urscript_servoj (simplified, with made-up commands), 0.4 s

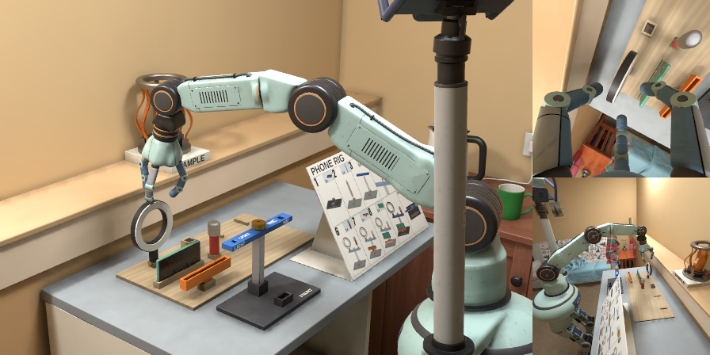R joints -14 49 45 -6 67 -159, 703 153 1077, 25 -1 -97, -96 11 -25, 61, tips 0 -38 147, 34 19 146, -33 20 147. Torso joints 307. Base. Camera -494 1313 1719, 56 -75 -34, -80 -60 1
servoj([-0.2388, 0.8565, 0.7915, -0.0973, 1.1621, -2.7702])
rq_move(145)
set_thumb([0.000, -0.038, 0.147])
set_index([0.034, 0.019, 0.146])
set_middle([-0.033, 0.020, 0.147])
set_torso([0.307])
set_base([0.000, 0.000, 0.0000])

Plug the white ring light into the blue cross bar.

servoj([-0.2369, 0.9041, 0.7086, -0.0933, 1.1911, -2.8833])
set_thumb([0.000, -0.038, 0.146])
set_index([0.034, 0.020, 0.147])
